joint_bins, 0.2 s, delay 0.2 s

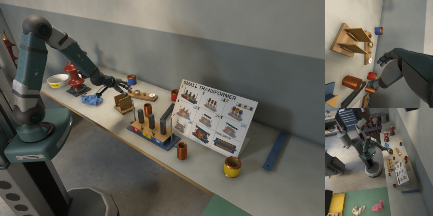R joints -49 20 132 -27 -57, 420 385 173, 69 2 -72, -2 100 1, 64, tips 15 8 125, 21 86 126, 4 87 125. Torso joints 598. Base. Camera 599 -732 814, 2 82 -57, 100 -5 -4

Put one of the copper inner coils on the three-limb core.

128 128 128 128 128 170 128 128 128 128 128 128 128 128 128 128 128 128 128
